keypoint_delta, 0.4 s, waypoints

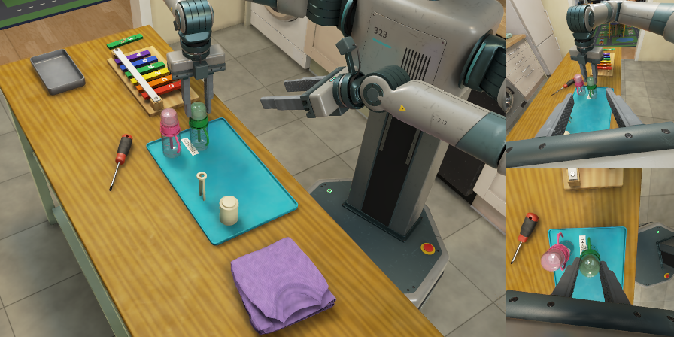R -100 869 1063, 0 100 0, 93 0 36, 41. L 85 694 907, -66 50 56, 64 0 77, 68. Camera 1002, 3 71 70, 100 -4 0

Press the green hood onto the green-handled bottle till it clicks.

R500495499509499505492499498 L500500500
